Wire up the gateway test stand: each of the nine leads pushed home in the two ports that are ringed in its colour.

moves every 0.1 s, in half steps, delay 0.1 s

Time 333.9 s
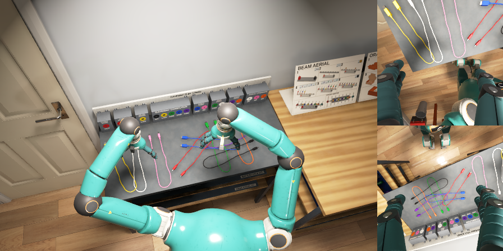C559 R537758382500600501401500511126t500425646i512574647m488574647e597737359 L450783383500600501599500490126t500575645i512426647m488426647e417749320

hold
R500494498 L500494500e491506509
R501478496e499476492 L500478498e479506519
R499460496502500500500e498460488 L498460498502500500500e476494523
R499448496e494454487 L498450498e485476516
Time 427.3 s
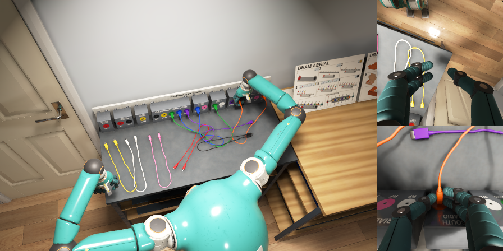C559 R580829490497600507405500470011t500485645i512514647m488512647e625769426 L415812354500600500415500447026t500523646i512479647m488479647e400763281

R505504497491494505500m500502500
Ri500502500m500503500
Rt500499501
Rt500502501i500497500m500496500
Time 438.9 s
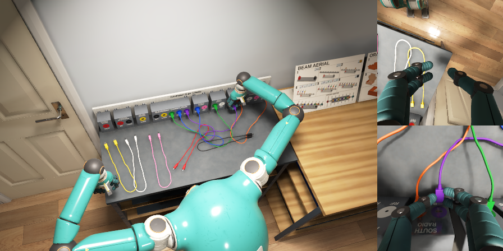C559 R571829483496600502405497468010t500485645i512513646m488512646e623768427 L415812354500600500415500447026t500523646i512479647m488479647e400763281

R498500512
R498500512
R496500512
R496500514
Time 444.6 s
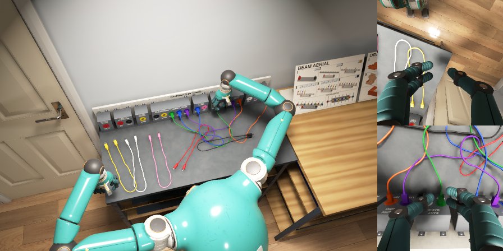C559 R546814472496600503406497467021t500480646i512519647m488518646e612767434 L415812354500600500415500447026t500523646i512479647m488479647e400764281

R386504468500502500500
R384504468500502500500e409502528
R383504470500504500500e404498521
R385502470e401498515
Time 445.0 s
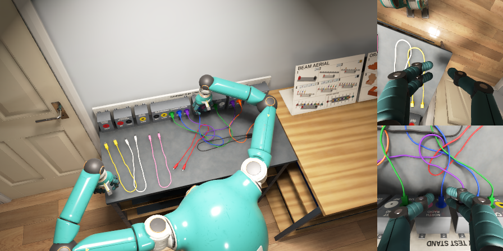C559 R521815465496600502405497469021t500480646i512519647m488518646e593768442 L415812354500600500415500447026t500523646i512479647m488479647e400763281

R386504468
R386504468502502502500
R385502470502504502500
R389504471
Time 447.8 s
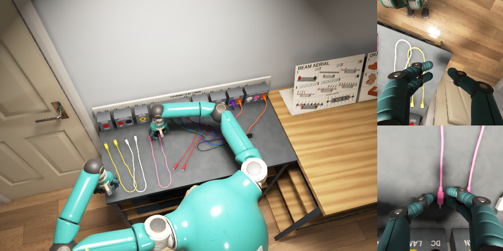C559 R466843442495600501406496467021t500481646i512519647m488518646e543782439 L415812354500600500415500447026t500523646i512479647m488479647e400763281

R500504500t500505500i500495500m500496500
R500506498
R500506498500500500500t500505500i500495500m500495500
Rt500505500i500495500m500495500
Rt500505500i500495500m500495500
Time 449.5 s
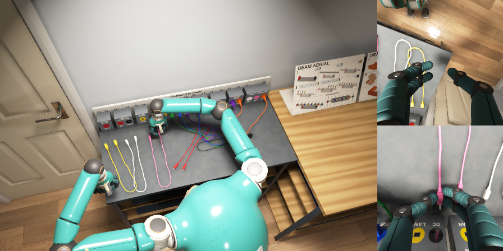C559 R466831442495600501406496467006t500488645i512511647m488511646e543777438 L415812354500600500415500447026t500523646i512479647m488479647e400763281

hold
R504490501
R510478504
R516460504
R523444506e520462503
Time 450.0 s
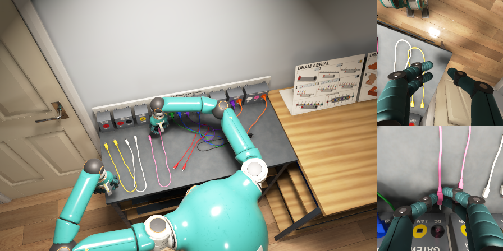C559 R468828443495600501406496467006t500488645i512511647m488511646e544776439 L415812354500600500415500447026t500523646i512479647m488479647e400763281

R531422507500500498500e526454502
R539408510500502498500e530450501
R547402511
R555398513500502498500
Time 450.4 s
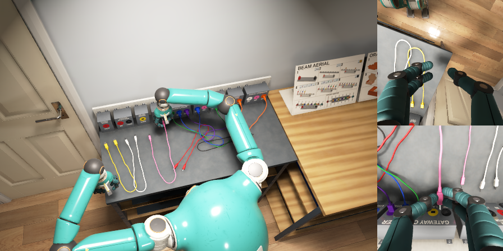C559 R475810444496600502406497467006t500488645i512511647m488511646e549767439 L415812354500600500415500447026t500523646i512479647m488479647e400763281

R571412515
R584424519
R600444524502502498500e591462500
R607464525e600468497
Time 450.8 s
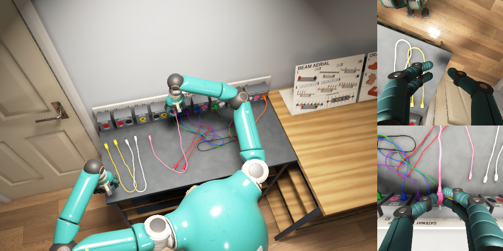C559 R492792448496600503405497468006t500488645i512511647m488511646e561758440 L415812354500600500415500447026t500523646i512479647m488479647e400763281

R612488523500502498500e604490498
R610514523e602510498
R596548523500502498500t500519491i500482492e594524496
R578578522e584534495
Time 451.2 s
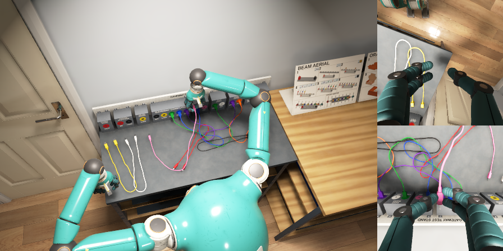C559 R516792453497600504405498470006t500488645i512511647m488511646e584755439 L415812354500600500415500447026t500523646i512479647m488479647e400763281

R559594521500502498500e566532494
R547604525
R535602536500502498500
R527590547
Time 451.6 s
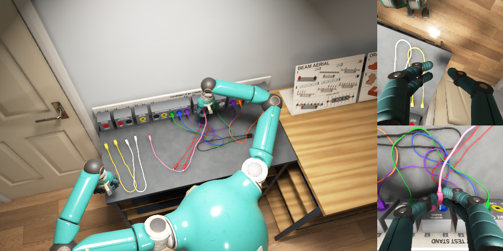C559 R528813459499600505404500471006t500488645i512511646m488511646e599763439 L415812354500600500415500447026t500523646i512479647m488479647e400763281

R519572547
R512554542502500500500
R505536531
R503522521
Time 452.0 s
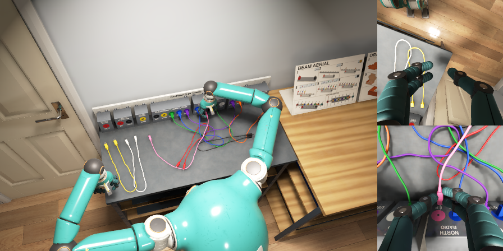C559 R531827469499600505404500471006t500488645i512511646m488511646e601769439 L415812354500600500415500447026t500523646i512479647m488479647e400763281

R502510510
R501504504
hold
hold
R497498504
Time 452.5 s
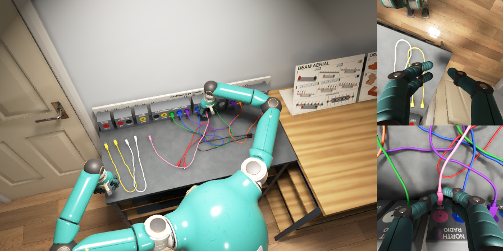C559 R532830471499600505404500471006t500488645i512511646m488511646e601771440 L415812354500600500415500447026t500523646i512479647m488479647e400763281

R496498510
R496498512
R496498512
R498498512
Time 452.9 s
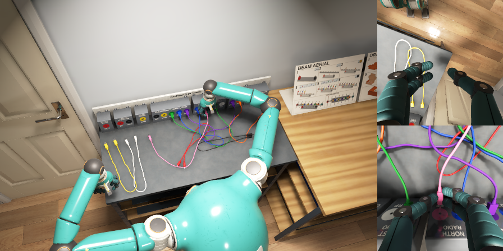C559 R531829472499600505404500471006t500488645i512511646m488511646e600771440 L415812354500600500415500447026t500523646i512479647m488479647e400763281

R498500512
R496500514
R496500514
R498500514
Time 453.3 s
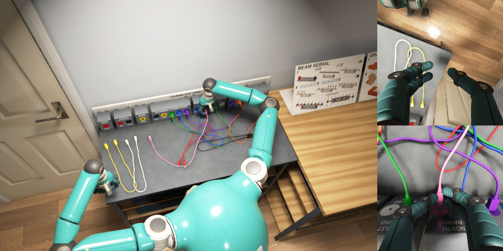C559 R531829475499600505404500471006t500488645i512511646m488511646e598771441 L415812354500600500415500447026t500523646i512479647m488479647e400763281

R498500512502500500500
R498500510
hold
R499500506
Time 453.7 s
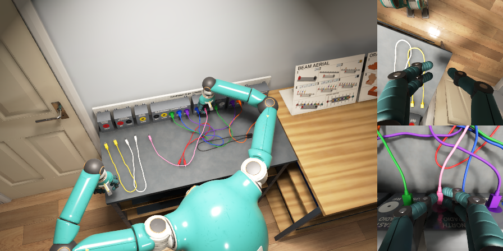C559 R530829476499600505404500471006t500488645i512511646m488511646e597772441 L415812354500600500415500447026t500523646i512479647m488479647e400763281

hold
Rt500522488i500479490m500482492
R496500512t500528484i500475487m500478489
R495500517t500529483i500474486m500477489
R495500519
R495500521
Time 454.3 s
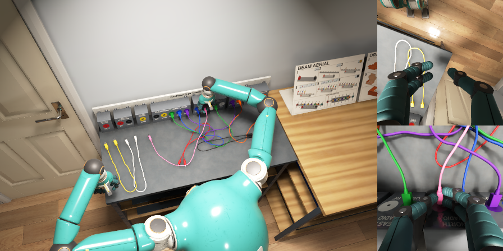C559 R530829477499600505404501471006t500488645i512511646m488510646e596772441 L415812354500600500415500447026t500523646i512479647m488479647e400763281

Rt500530481i500476487m500477488
hold
hold
R499500508t500523488i500481492m500482492
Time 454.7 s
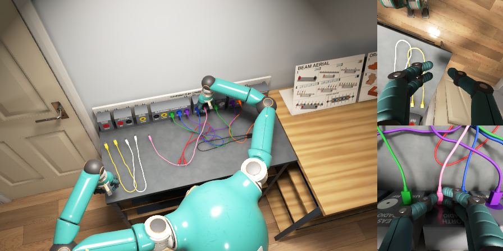C559 R530829478499600505404501471005t500488645i512511646m488510646e596772442 L415812354500600500415500447026t500523646i512479647m488479647e400763281

R499500504t500508497i500493498m500494498
R498500502t500499500i500501500m500501500
R498500500t500498500i500502500m500502500
Rt500497500i500503500m500503500
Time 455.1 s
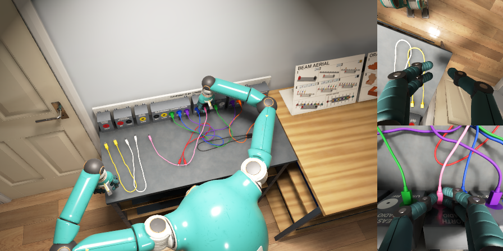C559 R530829478499600506404501471008t500487645i512512647m488511646e596772442 L415812354500600500415500447026t500523646i512479647m488479647e400763281

R500498500t500497500i500504500m500504500
R501490496t500495500i500505500m500507500
R502478490t500497500m500507500
R499462480t500498500
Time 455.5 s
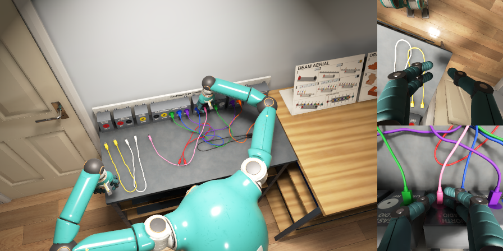C559 R530828478499600506404500471016t500483645i512516647m488515646e597772441 L415812354500600500415500447026t500523646i512479647m488479647e400763281

R493448469m500501500
R470442457498498500500
R441448450498496500500
R412468454498494500500e429486513
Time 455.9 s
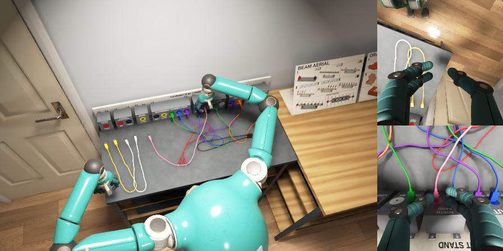C559 R527818471498600506404500471021t500481645i512518647m488519646e596768441 L415812354500600500415500447026t500523646i512479647m488479647e400763281

R395490461498494500500e413490513
R388500464498494502500
R388504466500492502500
R388506466500492502500
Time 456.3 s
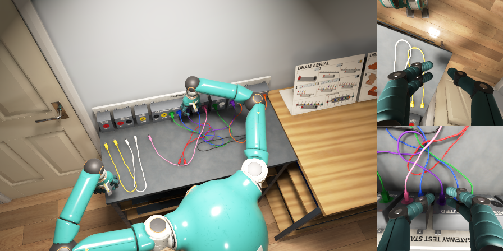C559 R506814462498600504406499467021t500481645i512518647m488518646e578766443 L415812354500600500415500447026t500523646i512479647m488479647e400763281

R388506466500492502500
R388504466500492502500e396502482
R388506466499492504500e395500474
R391506469499494504500e398502466
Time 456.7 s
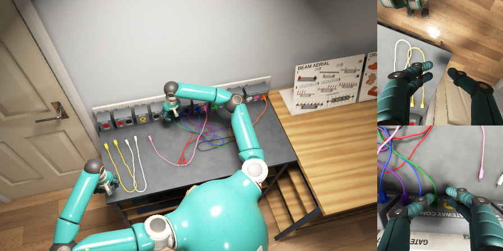C559 R481815454497600503408498461021t500481645i512518647m488518646e555768441 L415812354500600500415500447026t500523646i512479647m488479647e400763282

R399504470500496502500
R415506475500496502500
R430502481502496502500
R453502487
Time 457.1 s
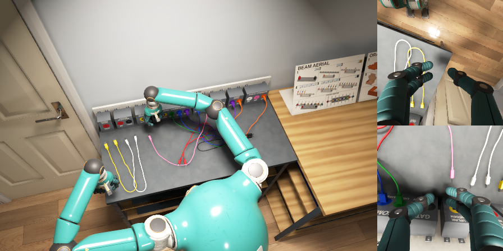C559 R459816448496600501410497457021t500481645i512518647m488518646e534769432 L415812354500600500415500447026t500523646i512479647m488479647e400763281

R471500491
R486500496
hold
hold
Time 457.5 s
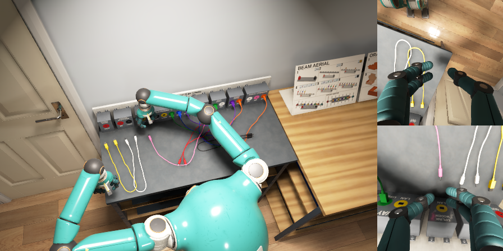C559 R452816445495600502410497456021t500481645i512518647m488518646e526769427 L415812354500600500415500447026t500523646i512479647m488479647e400763281

hold
R503506496498498500500
R504512490
R505522481500498500500
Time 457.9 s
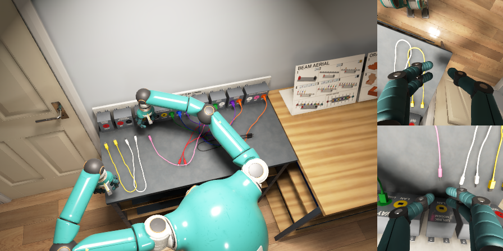C559 R452817445495600502410496456021t500481645i512518647m488518646e526769427 L415812354500600500415500447026t500523646i512479647m488479647e400763281

R508532475500498500500
R508548477498496500500
R507560481498494500500e512524512
R504568488
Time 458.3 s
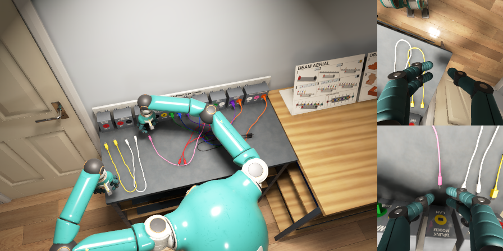C559 R453824441495600501411496454021t500481645i512518647m488518646e529773430 L415812354500600500415500447026t500523646i512479647m488479647e400763281

R501568494500498500500
R500562498
R500546500
R500532500
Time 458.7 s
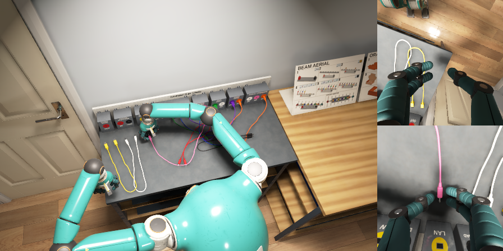C559 R454838439495600501412496452021t500481645i512518647m488518646e530780432 L415812354500600500415500447026t500523646i512479647m488479647e400763281

R502522500
hold
R500504500
hold
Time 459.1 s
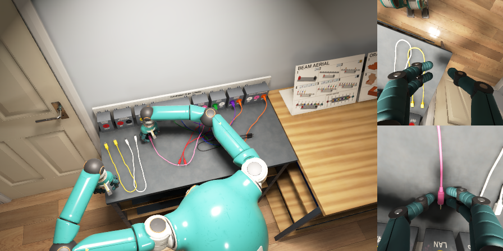C559 R454843439495600501412496452020t500481645i512518647m488518646e530783432 L415812354500600500415500447026t500523646i512479647m488479647e400763281

hold
Rt500504501i500495500m500496501
R500506502
Rt500504500i500494500m500495500
Rt500506500i500494500m500494500
Ri500494500m500494500
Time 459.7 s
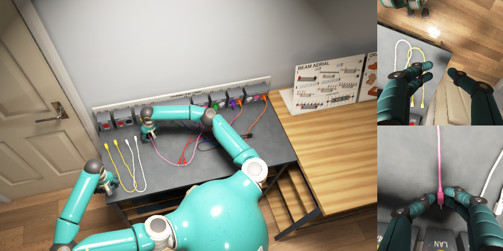C559 R454843439496600501412497452014t500483646i512514647m488515647e530783432 L415812354500600500415500447026t500523646i512479647m488479647e400763281

Rt500505500i500494500m500494500
R496500497t500504498i500496498m500497498
R498494498t500512494i500491495m500491495
R498478500t500520490i500486493m500486493
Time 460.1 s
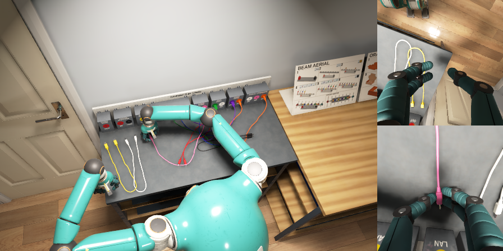C559 R454843439496600501412497452009t500485646i512510648m488511647e530783432 L415812354500600500415500447026t500523646i512479647m488479647e400763281

R500462502t500522489i500484492m500484493
R500458500m500485493
R500464500t500520490i500483492
R500472500t500514494i500488495m500489496e500476498
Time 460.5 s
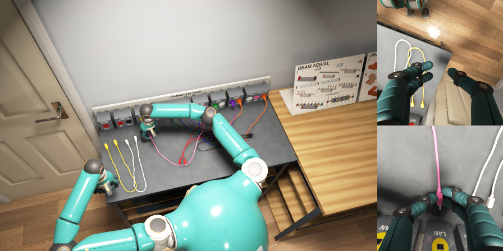C559 R454836439495600501412496452006t500487645i512510646m488510646e530779432 L415812354500600500415500447026t500523646i512479647m488479647e400763281

R500480500e500480498
Re498494500
hold
hold
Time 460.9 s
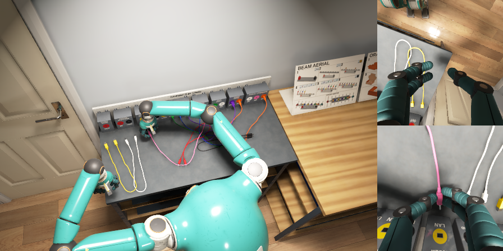C559 R454832439495600501412496452007t500487645i512510647m488510646e530776431 L415812354500600500415500447026t500523646i512479647m488479647e400763281

hold
R500500500
R500500498
R503494492
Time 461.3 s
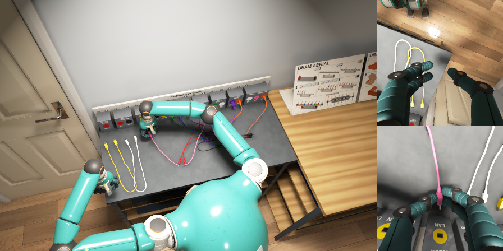C559 R454832439495600501412496452007t500487645i512510647m488510647e530776431 L415812354500600500415500447026t500523646i512479647m488479647e400763281

R509488483
R517476468
R523466455500502500500
R530454440
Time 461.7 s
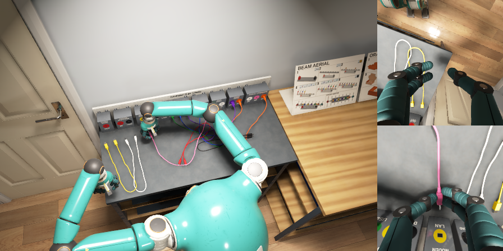C559 R456828434495600501412496452007t500487645i512510647m488510647e533775433 L415812354500600500415500447026t500523646i512479647m488479647e400763281

R538444427498502498500
R547436420498504498500t500515493e531458507
R553434421t500517492i500486494m500487494e534454505
R558430424500502500500t500519490i500484492m500485493e532454503
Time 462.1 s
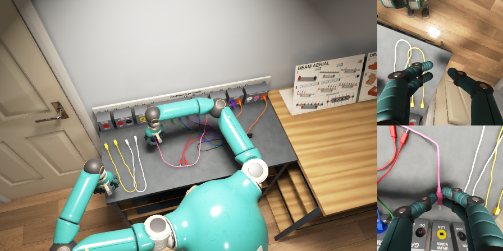C559 R466815418495600501411496454006t500487645i512510647m488510646e539767435 L415812354500600500415500447026t500523646i512479647m488479647e400763281

R562428429500504498500t500520490e531450499
R569428436
R576428443498504498500
R587434461
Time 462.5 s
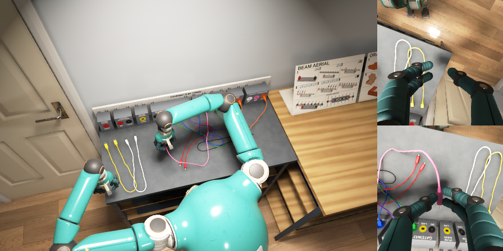C559 R480800403495600503410497456006t500487645i512510646m488510646e546757435 L415812354500600500415500447026t500523646i512479647m488479647e400763281

R596440481498504498500
R602452506
R605466528498504498500e608486511
R601480552e616502510
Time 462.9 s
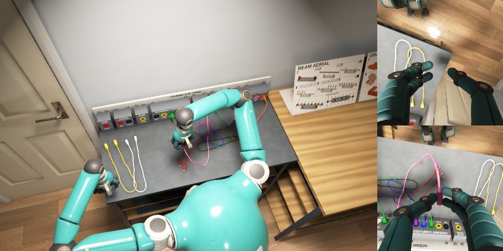C559 R501788401496600503409497459006t500487645i512510646m488510646e562750437 L415812354500600500415500447026t500523646i512479647m488479647e400763281

R597488566500504500500
R596494570
R596498570500504498500
R597502566500504498500t500514494i500488495m500489496
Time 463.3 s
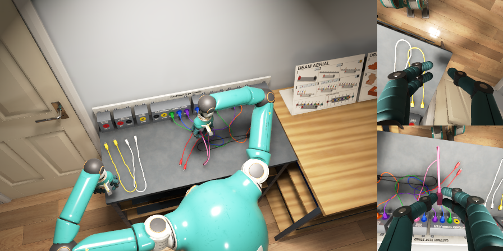C559 R523786415496600503408497461006t500487645i512510646m488510646e588753438 L415812354500600500415500447026t500523646i512479647m488479647e400763281

R600504562500504498500t500516493i500487495m500488495
R602506560t500514494i500488495m500489496e613512451
R604508559502504500500
R602510558502504500500t500515493i500487494m500488495
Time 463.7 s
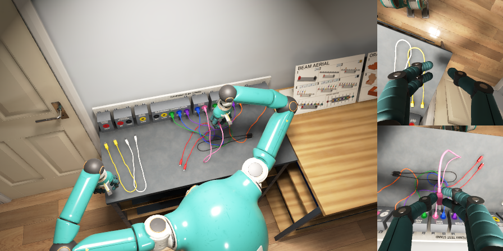C559 R545788429497600503407498464006t500487645i512510647m488510647e613757431 L415812354500600500415500447026t500523646i512479647m488479647e400763281

R600512562502504498500t500517492i500485493m500487494
R595512567502504498500t500519491i500484493m500485493
R592512571502504498500t500520490i500483492
R592514575502504500500
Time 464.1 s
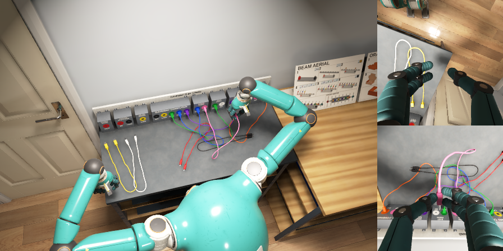C559 R567790443497600505406499467006t500487645i512510647m488510646e631759417 L415812354500600500415500447026t500523646i512479647m488479647e400763281

R589516577502504500500
R587524576502504498500t500518491i500485493m500486494
R586534574502504498500t500520490i500483492m500485493
R580550569
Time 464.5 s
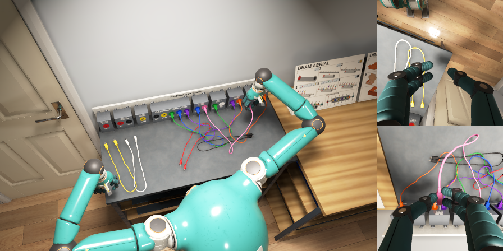C559 R586794459497600505405499470006t500487645i512510647m488510646e638759408 L415812354500600500415500447026t500523646i512479647m488479647e400763281

R575564564502502498500
R566578559504504499500
R554588555
R540588557502502498500
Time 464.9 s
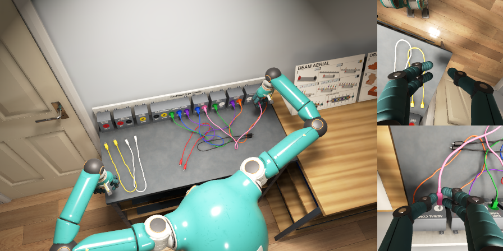C559 R602809473498600506404499472006t500487645i512510646m488510646e640759405 L415812354500600500415500447026t500523646i512479647m488479647e400763281

R529582559502502498500
R520568556
R511552546
R505534533
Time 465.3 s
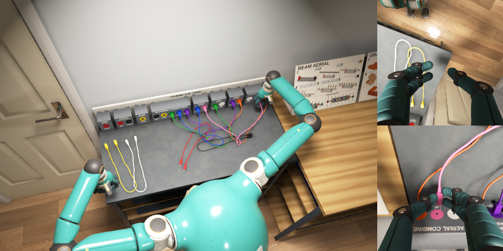C559 R608825485498600506404500473006t500487645i512510646m488510646e636762412 L415812354500600500415500447026t500523646i512479647m488479647e400763281

R501520520t500517492i500485493m500487494
R500510510t500514494i500488495m500490496
hold
R500500500500502500500
